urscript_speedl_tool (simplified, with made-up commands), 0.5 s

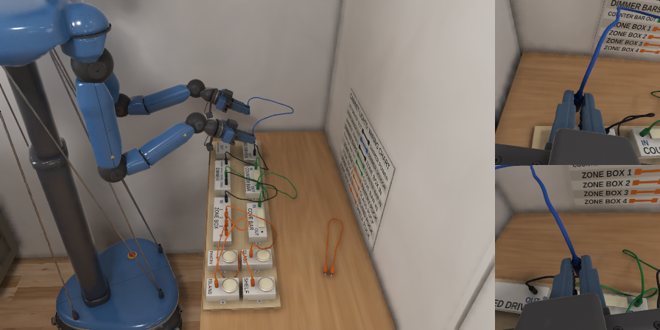R 16 848 1305, 86 45 24, 29 -3 -96, 10. L -2 845 1521, 92 39 -9, -10 2 -99, 10. Base. Camera 1059, 0 60 80, 100 -1 0

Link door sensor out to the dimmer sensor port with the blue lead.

right: speedl(in_tool([-0.242, -0.087, -0.051, 0.16, -0.10, -0.05]), a=5)
right: rq_move(254)
left: speedl(in_tool([-0.243, 0.064, -0.057, -0.08, -0.06, -0.01]), a=5)
left: rq_move(254)
set_base([0.000, 0.000, 0.000])
